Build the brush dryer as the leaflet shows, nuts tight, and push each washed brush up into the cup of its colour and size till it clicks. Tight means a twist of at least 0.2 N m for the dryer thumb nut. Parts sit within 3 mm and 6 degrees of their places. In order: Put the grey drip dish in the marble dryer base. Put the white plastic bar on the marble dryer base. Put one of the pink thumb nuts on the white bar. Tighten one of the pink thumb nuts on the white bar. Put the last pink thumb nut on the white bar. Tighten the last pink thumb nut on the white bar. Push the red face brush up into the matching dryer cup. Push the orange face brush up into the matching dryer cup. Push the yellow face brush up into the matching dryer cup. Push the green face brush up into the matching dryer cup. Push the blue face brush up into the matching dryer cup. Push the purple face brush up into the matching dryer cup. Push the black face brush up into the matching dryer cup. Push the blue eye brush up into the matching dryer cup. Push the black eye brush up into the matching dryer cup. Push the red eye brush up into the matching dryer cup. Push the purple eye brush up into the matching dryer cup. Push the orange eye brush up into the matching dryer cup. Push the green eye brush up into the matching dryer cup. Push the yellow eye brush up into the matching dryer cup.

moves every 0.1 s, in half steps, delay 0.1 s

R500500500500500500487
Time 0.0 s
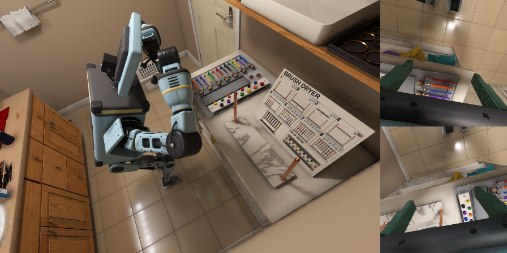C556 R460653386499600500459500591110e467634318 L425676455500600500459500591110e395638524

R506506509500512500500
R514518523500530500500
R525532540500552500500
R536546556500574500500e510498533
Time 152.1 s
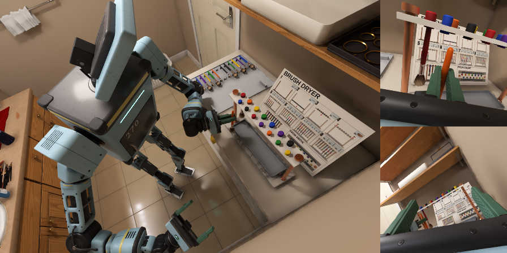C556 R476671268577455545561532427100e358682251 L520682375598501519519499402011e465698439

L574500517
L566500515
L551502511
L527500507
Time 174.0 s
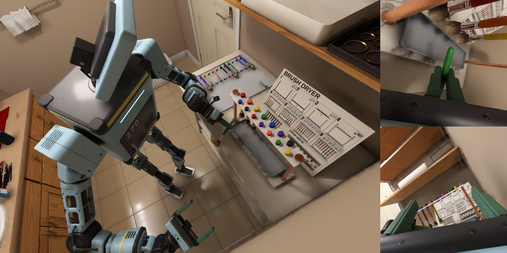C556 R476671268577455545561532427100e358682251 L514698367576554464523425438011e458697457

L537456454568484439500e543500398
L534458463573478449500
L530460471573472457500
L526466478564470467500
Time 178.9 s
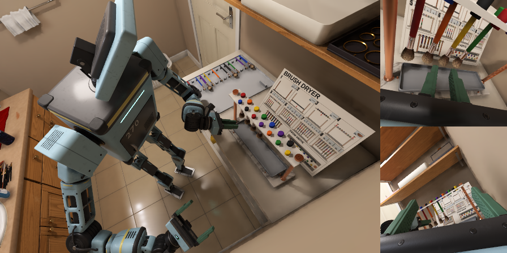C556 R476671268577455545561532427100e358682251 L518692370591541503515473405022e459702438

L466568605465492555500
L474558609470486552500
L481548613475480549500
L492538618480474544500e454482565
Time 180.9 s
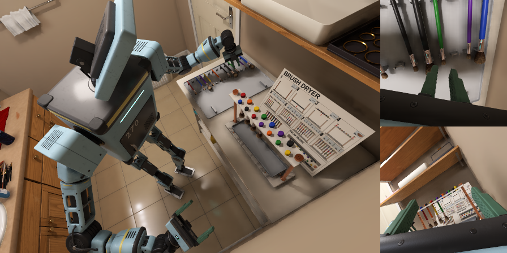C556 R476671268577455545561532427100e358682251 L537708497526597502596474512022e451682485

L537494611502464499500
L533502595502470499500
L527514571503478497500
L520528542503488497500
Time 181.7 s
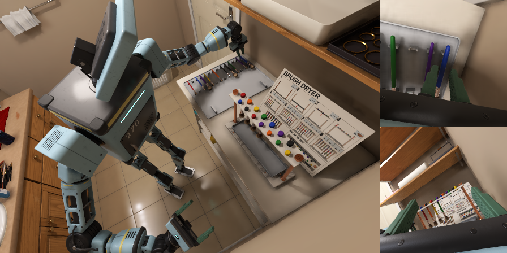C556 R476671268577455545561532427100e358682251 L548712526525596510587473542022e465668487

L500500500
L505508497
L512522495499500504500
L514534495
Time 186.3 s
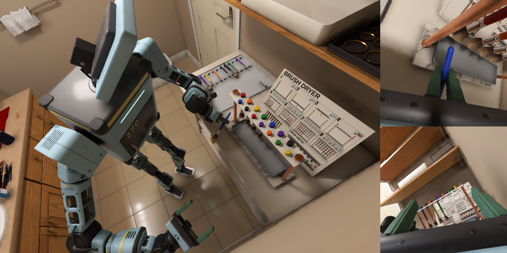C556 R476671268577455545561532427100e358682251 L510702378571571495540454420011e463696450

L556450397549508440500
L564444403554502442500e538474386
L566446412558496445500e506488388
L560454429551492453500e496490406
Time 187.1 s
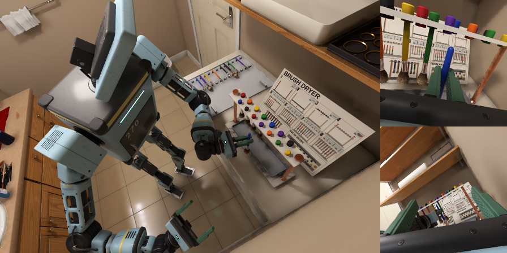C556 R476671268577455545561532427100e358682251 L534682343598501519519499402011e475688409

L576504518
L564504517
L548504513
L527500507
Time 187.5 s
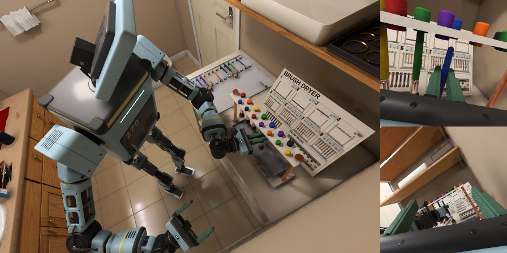C556 R476671268577455545561532427100e358682251 L550682345598499520520501402011e479683409

L509500504
hold
hold
hold
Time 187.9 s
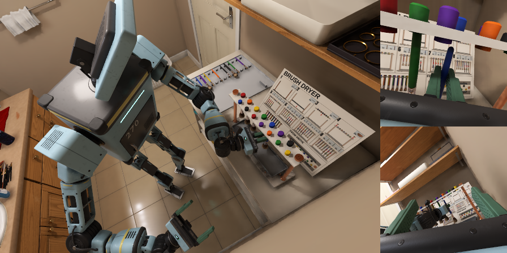C556 R476671268577455545561532427100e358682251 L553682346598499520520501402011e480683410

hold
L502488499
L502474499
L502464501
L500464500
L500472500
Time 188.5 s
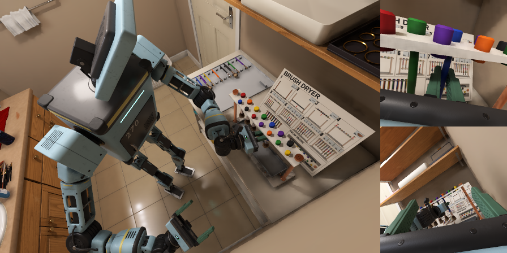C556 R476671268577455545561532427100e358682251 L553677346598500520520501402011e481681410

L500482500
L500490500
hold
hold
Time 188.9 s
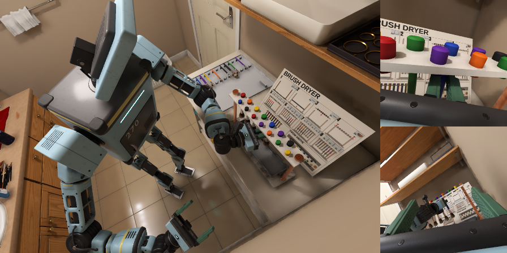C556 R476671268577455545561532427100e358682251 L553674346598500520520501402011e482680410

L500498500
L500502500
L498502499
L496502499
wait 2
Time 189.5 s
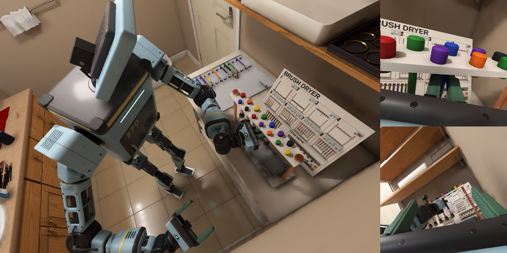C556 R476671268577455545561532427100e358682251 L553674346598499520520501402011e482680410

hold
L496502499500500500514
L496502499500500500511
hold
hold
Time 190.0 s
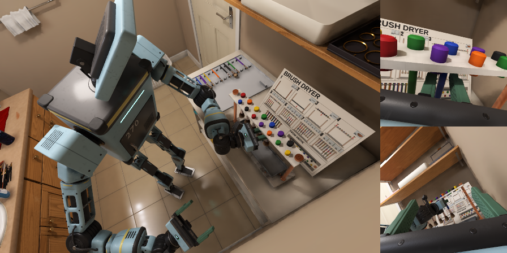C556 R476671268577455545561532427100e358682251 L553674346598499520520501402022e482681410

L488502497
L467504493
L438504486
L413506484
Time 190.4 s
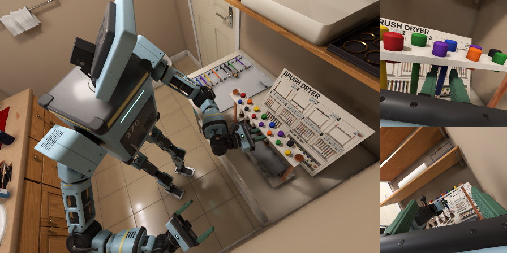C556 R476671268577455545561532427100e358682251 L548674345598499520520501402022e481682410

L414510490493504504500
L432520507483508510500
L452534533471510517500e461548546
L462552558454514527500e451558576
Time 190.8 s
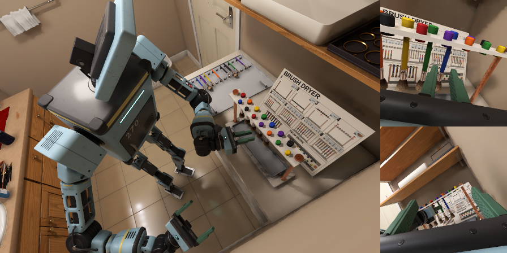C556 R476671268577455545561532427100e358682251 L531677345599506515516493401022e476687411

L461564577440514538500
L458568590436512547500
L454570598436508554500
L453566599442504557500
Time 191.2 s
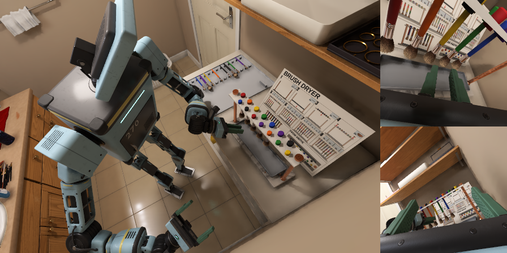C556 R476671268577455545561532427100e358682251 L523692362592540495514456411022e464699432

L452562603447496561500
L452558605455490563500
L451552609463486563500e448472611
L452546614471482563500
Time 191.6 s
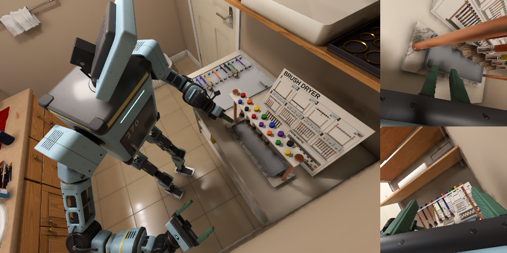C556 R476671268577455545561532427100e358682251 L513705385566571477542439433022e450701458

L455536618480476561500
L454526620485472556500
L456516621491466549500e447474554
L455510625497462545500e444480541
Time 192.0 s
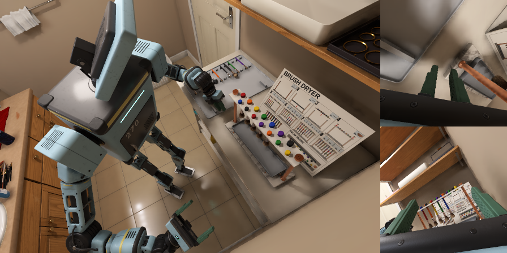C556 R476671268577455545561532427100e358682251 L503711411536590475576456452022e440693478

L455506627500460539500e443474543
L455502627502458533500e445448562
L455496627505456528500e444430570
L455494625508456525500e440438555
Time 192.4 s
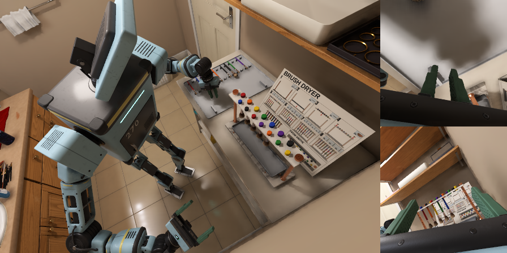C556 R476671268577455545561532427100e358682251 L494711438517597482595479479022e427685489

L455494625509456523500e435442543
L453490626509454521500e437436537
L455488627510454517500e435444527
L455488625511454513500e437448519
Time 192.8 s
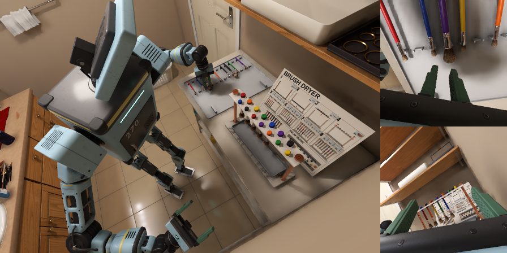C556 R476671268577455545561532427100e358682251 L485709464507599491599494511022e413671500

L458492615512456511500e444464508
L465498596510462509500
L476512570507474506500
L486532540505486503500
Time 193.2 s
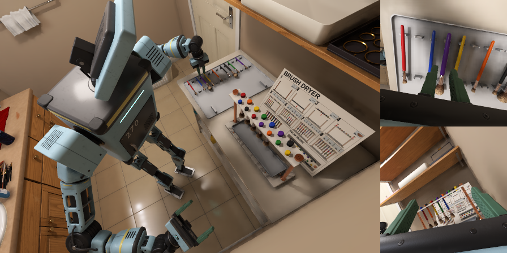C556 R476670268577455545561532427100e358682251 L477707487502600499592499539022e402664502

L494532517504494501500
hold
hold
L501500498500500500500
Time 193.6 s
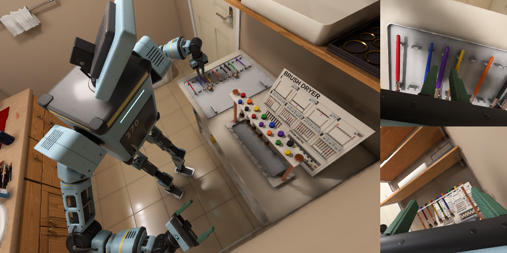C556 R476671268577455545561532427100e358682251 L476712491501600501590499543022e399665501

hold
L501508496
L504522493
L506536491498500499500
L506544493
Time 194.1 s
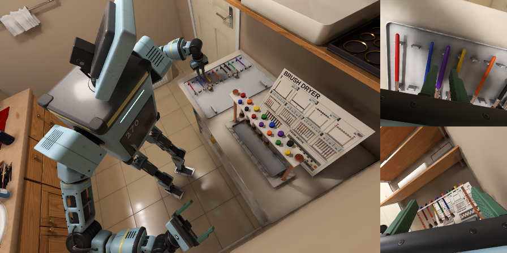C556 R476671268577455545561532427100e358682251 L476714490501600500590499543022e399665501

L502544494
L501538496
L500526500
L500512500
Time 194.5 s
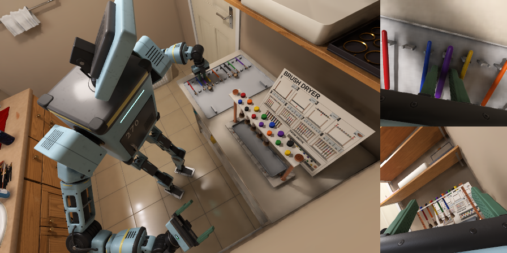C556 R476671268577455545561532427100e358682251 L477723488501600500590499543022e400668500

hold
hold
L500500500500500500478
hold
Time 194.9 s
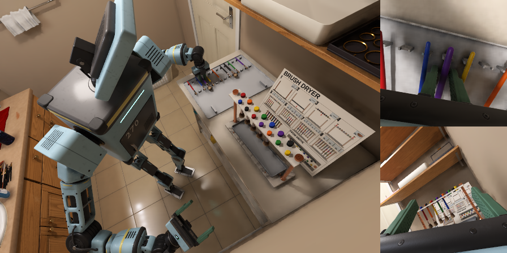C556 R476671268577455545561532427100e358682251 L477725488501600500590499543022e400668500

hold
hold
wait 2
L500478500
L501454498
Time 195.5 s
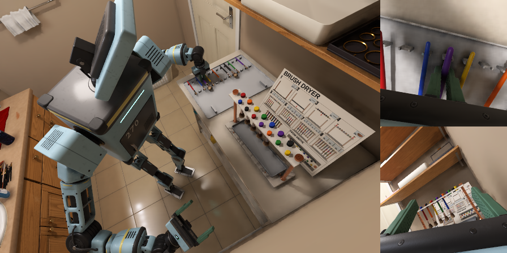C556 R476671268577455545561532427100e358682251 L477725488501600500590499543011e400668500

L504444486498504499500
L509448471496508499500
L520470445493516496500
L530496417488524491500
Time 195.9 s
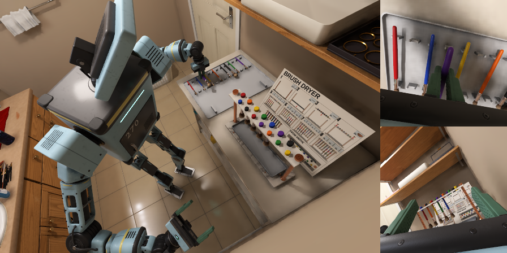C556 R476671268577455545561532427100e358682251 L478714485502600498591499541011e401666501

L536510394485532486500
L541512381486536484500
L542510377486536482500
L543508375485536478500
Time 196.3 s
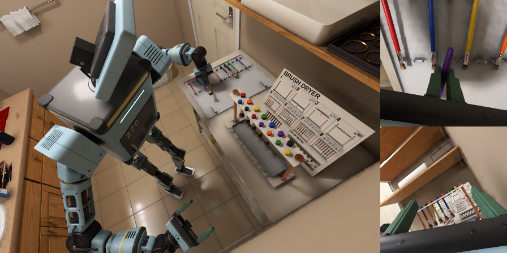C556 R476671268577455545561532427100e358682251 L485715464508599488598494520011e409668501

L543506375486534474500
L543504375489534472500e562526485
L543502375492534469500e565530480
L543500373495532466500e567534472
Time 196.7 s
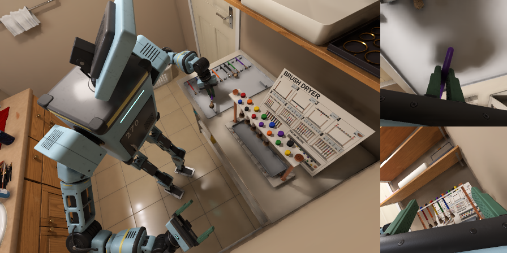C556 R476671268577455545561532427100e358682251 L493717437521595476597478495011e423673499

L541496374497530462500e564544459
L541492374501530457500e556556444
L539488374504528453500e548566428
L539480376509524449500e541570414
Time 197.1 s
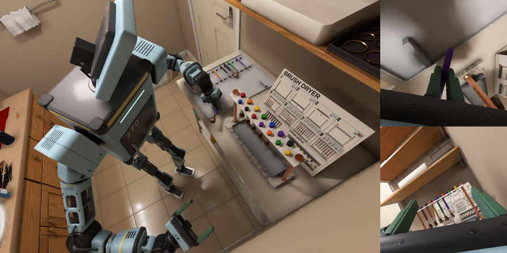C556 R476671268577455545561532427100e358682251 L501716410539586468584452474011e437682490

L536470377517520442500e539572397
L538460380524516438500e539568384
L542452385535512437500
L548448388543508439500
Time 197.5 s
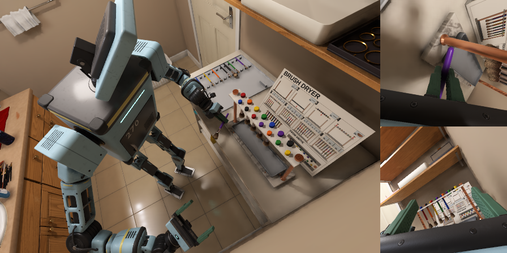C556 R476671268577455545561532427100e358682251 L509710384566568469553428455011e445697469

L551448393550504443500
L554448396558502445500
L555446401565498449500
L556444403570492454500
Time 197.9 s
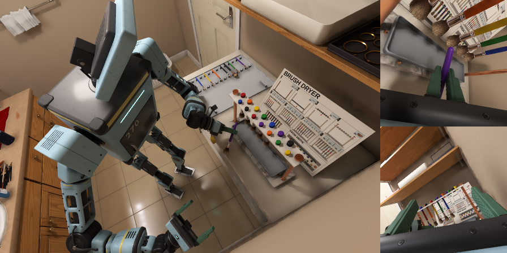C556 R476671268577455545561532427100e358682251 L519699360590542486519434427011e458702440

L557446407572488463500
L556448413572486469500
L550456428562484477500
L547466448550486484500
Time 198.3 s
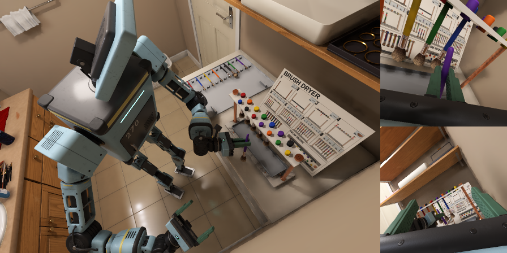C556 R476671268577455545561532427100e358682251 L531688340599513509512476404011e470692410

L557480473531490492500
L569492495516494496500
L576500511506498500500
L574502517
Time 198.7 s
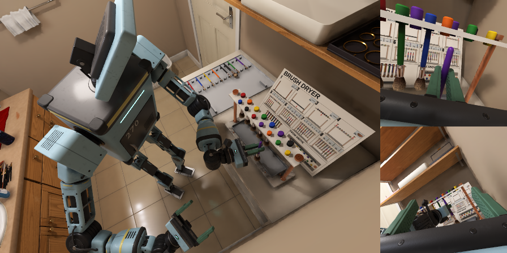C556 R476671268577455545561532427100e358682251 L543682332598499520520500402011e474683397

L566504517
L552504514
L529502508
hold
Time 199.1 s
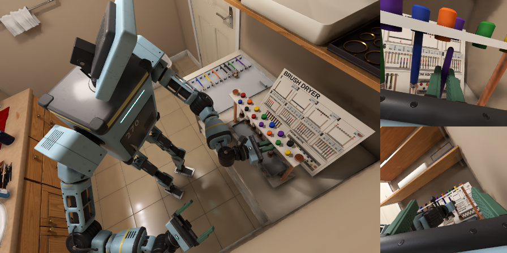C556 R476671268577455545561532427100e358682251 L557682335598499520520501402011e478679397

hold
L500500500
hold
L502488501
L502474501
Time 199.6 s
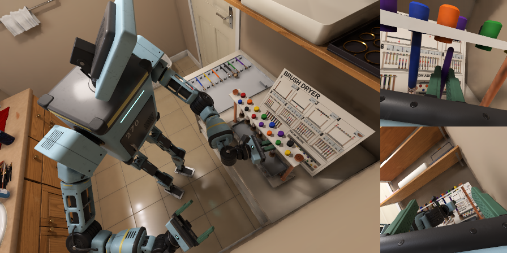C556 R476671268577455545561532427100e358682251 L559682335598500520520501402011e478679397

L502464501
L500464500
L500470500
L500480500
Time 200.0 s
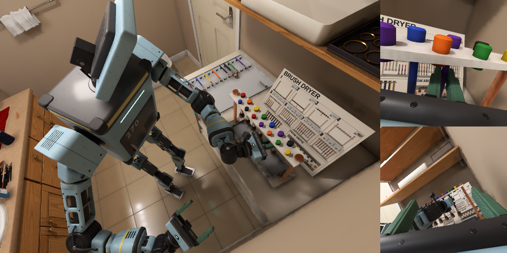C556 R476671268577455545561532427100e358682251 L559675335598500520520501402011e480677397

L500490500
hold
hold
L502498501
L500502500
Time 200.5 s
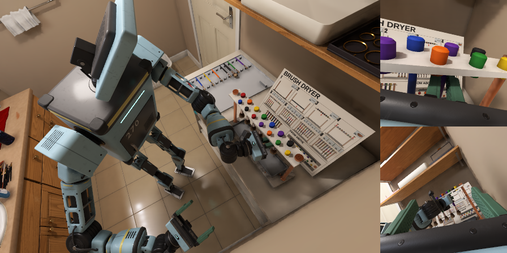C556 R476671268577455545561532427100e358682251 L559673335598500520520501402011e480677398

L498502499
L496502499
hold
hold
L496502499500500500514
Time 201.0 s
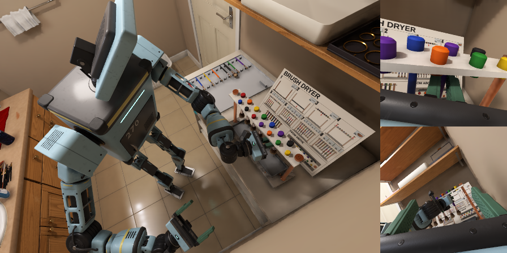C556 R476671268577455545561532427100e358682251 L559673335598500520520501402011e480676397

L496502499500500500511
hold
hold
L496502499
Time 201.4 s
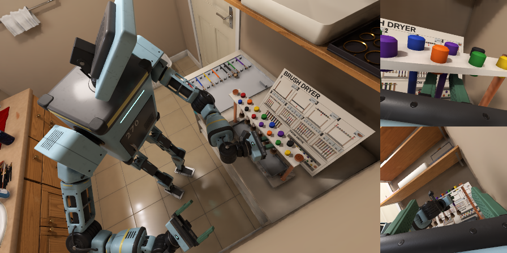C556 R476671268577455545561532427100e358682251 L558674335598500520520501402022e480677397

L478502496
L455502490
L425506485
L407508486498502501500
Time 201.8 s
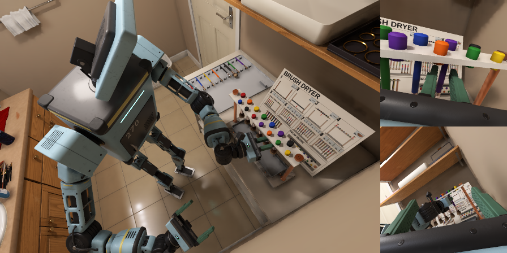C556 R476671268577455545561532427100e358682251 L551674334598500520520501402022e479678398

L415518503488504507500
L433530528478508515500e482538545
L446544556464512526500
L451554576454512535500
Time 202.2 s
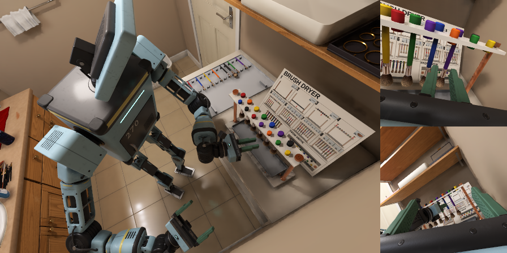C556 R476671268577455545561532427100e358682251 L534679337599510514515491402022e474686402

L448562590448510542500
L446562597447508544500
L447562602451504547500
L448558604454498550500
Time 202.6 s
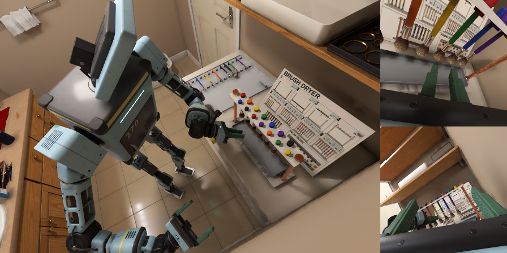C556 R476671268577455545561532427100e358682251 L523692356590543496515459410022e465698425

L449556607458494551500
L453552610462490552500
L460544616466486551500
L467538618473484549500
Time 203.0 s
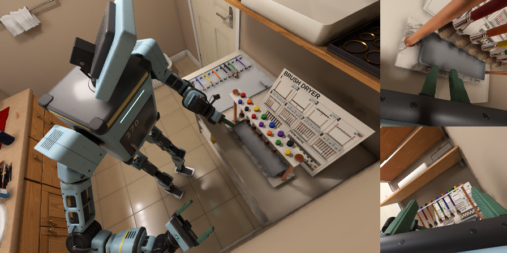C556 R476671268577455545561532427100e358682251 L512704379568571483538445426022e452703449

L478530623476480545500
L488522625478476544500e450480572
L498512626482472539500e459482555
L505506625485470535500e470482544
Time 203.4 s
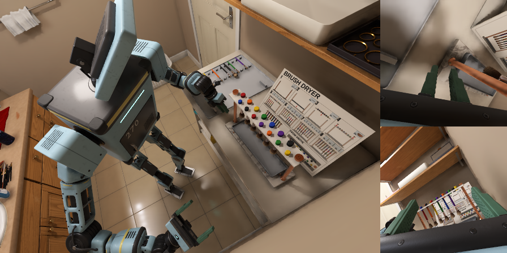C556 R476671268577455545561532427100e358682251 L509709406545586477566451444022e440699468

L508502626488470532500e478482538
L508498626492468531500e488468546
L510498627495466528500e495448565
L512498627497466526500e498440570
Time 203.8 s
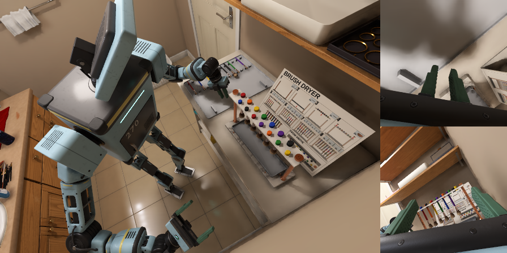C556 R476670268577455545561532427100e358682251 L511709433529593478587465466022e435694478

L510498629497464526500e499436566
L510494629500464525500e500438556
L510494627503464521500e503436550
L512496627505462520500e509448537
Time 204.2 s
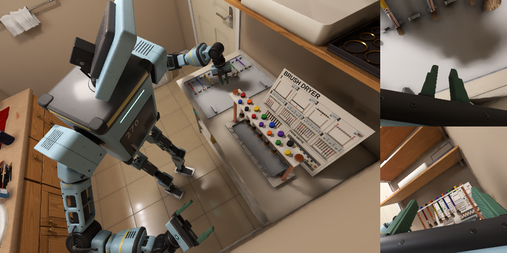C556 R476670268577455545561532427100e358682251 L514708461516597483598482491022e435681492

L512496627508462519500e513452530
L512494629508462517500e515444531
L512494629511460515500e518448525
L513494623512462511500
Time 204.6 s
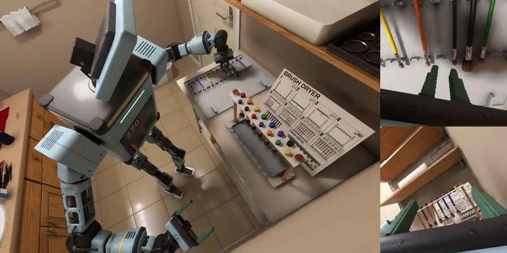C556 R476671268577455545561532427100e358682251 L517707489506599491598495519022e437669500

L512500606512466509500
L510508589511472507500
L506524557507484504500
L504534526506492502500
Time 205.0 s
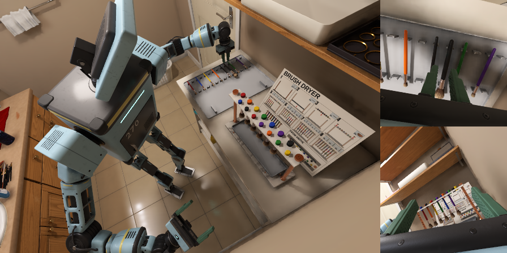C556 R476671268577455545561532427100e358682251 L520708511501600498591499542022e442662502

L502526509
hold
hold
hold
L502514492
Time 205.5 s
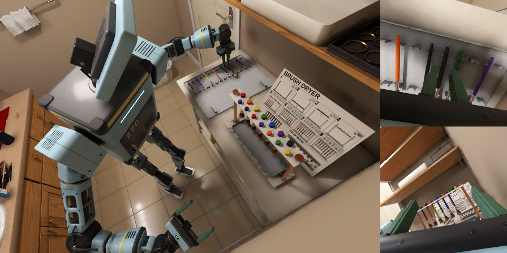C556 R476671268577455545561532427100e358682251 L520712513501600500590499544022e443662501

L505530487
L505540489498502499500
L504544493
L503542495
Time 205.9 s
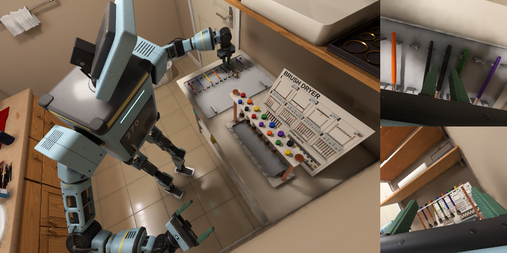C556 R476671268577455545561532427100e358682251 L521717511501600500590499543022e444664501

L501534498
L500518500
hold
hold
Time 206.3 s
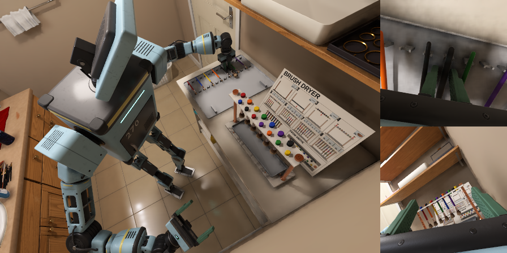C556 R476671268577455545561532427100e358682251 L521725510501600499590499543022e444666499

L500500500500500500478
hold
hold
hold
